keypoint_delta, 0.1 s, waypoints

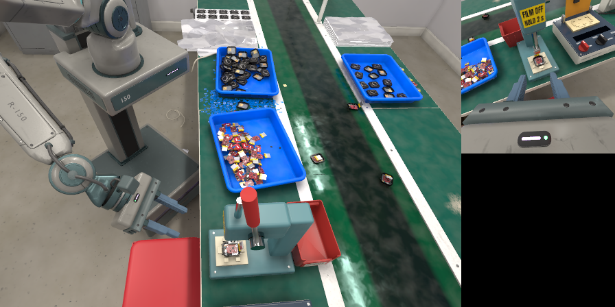R -82 550 231, 79 59 -14, -20 5 -98, 45. Camera 696, 5 79 61, 100 -6 0

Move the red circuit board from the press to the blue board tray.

R515529482504491507515489517
